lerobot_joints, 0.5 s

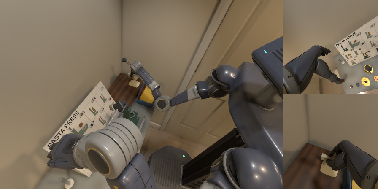R joints -9 54 46 64 -65 -74 72, 603 -452 875, 29 -6 -95, -15 -99 2, 0, tips 16 33 123, 17 51 124, 7 45 63, -10 43 56, -22 42 51. L joints 50 95 -45 84 69 -103 25, 537 293 1186, 0 0 -100, -100 0 0, 96, tips 15 12 123, 21 -106 124, 4 -106 125, -13 -107 122, -28 -104 102. Torso joints 548. Base. Camera 387 378 1603, 8 -66 -74, -96 -26 12
{"right_j1.pos": -8.7, "right_j2.pos": 53.5, "right_j3.pos": 45.7, "right_j4.pos": 64.1, "right_j5.pos": -65.0, "right_j6.pos": -74.2, "right_j7.pos": 71.9, "right_grip.pos": 0, "right_thumb_x.pos": 15.9, "right_thumb_y.pos": 33.2, "right_thumb_z.pos": 123.2, "right_index_x.pos": 17.3, "right_index_y.pos": 50.5, "right_index_z.pos": 123.8, "right_middle_x.pos": 6.7, "right_middle_y.pos": 45.0, "right_middle_z.pos": 62.9, "right_ring_x.pos": -10.1, "right_ring_y.pos": 42.9, "right_ring_z.pos": 55.9, "right_little_x.pos": -21.8, "right_little_y.pos": 42.1, "right_little_z.pos": 51.0, "left_j1.pos": 50.1, "left_j2.pos": 95.1, "left_j3.pos": -44.8, "left_j4.pos": 84.3, "left_j5.pos": 69.2, "left_j6.pos": -103.1, "left_j7.pos": 25.4, "left_grip.pos": 100, "left_thumb_x.pos": 15.1, "left_thumb_y.pos": 12.0, "left_thumb_z.pos": 123.1, "left_index_x.pos": 21.1, "left_index_y.pos": -105.7, "left_index_z.pos": 124.2, "left_middle_x.pos": 4.0, "left_middle_y.pos": -106.2, "left_middle_z.pos": 125.3, "left_ring_x.pos": -12.5, "left_ring_y.pos": -106.9, "left_ring_z.pos": 121.5, "left_little_x.pos": -28.1, "left_little_y.pos": -104.4, "left_little_z.pos": 102.2, "t1.pos": 548.4, "forward.pos": 0.0, "left.pos": 0.0, "turn_left.pos": 0.0}

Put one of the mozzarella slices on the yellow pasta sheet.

{"right_j1.pos": -10.0, "right_j2.pos": 53.2, "right_j3.pos": 45.7, "right_j4.pos": 67.9, "right_j5.pos": -64.5, "right_j6.pos": -76.3, "right_j7.pos": 69.6, "right_grip.pos": 0, "right_thumb_x.pos": 16.4, "right_thumb_y.pos": 39.4, "right_thumb_z.pos": 121.7, "right_index_x.pos": 18.2, "right_index_y.pos": 44.7, "right_index_z.pos": 121.5, "right_middle_x.pos": 6.6, "right_middle_y.pos": 44.6, "right_middle_z.pos": 62.9, "right_ring_x.pos": -10.1, "right_ring_y.pos": 43.4, "right_ring_z.pos": 55.6, "right_little_x.pos": -21.4, "right_little_y.pos": 42.1, "right_little_z.pos": 51.0, "left_j1.pos": 50.1, "left_j2.pos": 95.1, "left_j3.pos": -44.8, "left_j4.pos": 84.2, "left_j5.pos": 69.2, "left_j6.pos": -103.1, "left_j7.pos": 25.4, "left_grip.pos": 100, "left_thumb_x.pos": 15.1, "left_thumb_y.pos": 12.0, "left_thumb_z.pos": 123.1, "left_index_x.pos": 21.1, "left_index_y.pos": -105.7, "left_index_z.pos": 124.2, "left_middle_x.pos": 4.0, "left_middle_y.pos": -106.2, "left_middle_z.pos": 125.3, "left_ring_x.pos": -12.5, "left_ring_y.pos": -106.9, "left_ring_z.pos": 121.5, "left_little_x.pos": -28.1, "left_little_y.pos": -104.4, "left_little_z.pos": 102.2, "t1.pos": 548.4, "forward.pos": 0.0, "left.pos": 0.0, "turn_left.pos": 0.0}
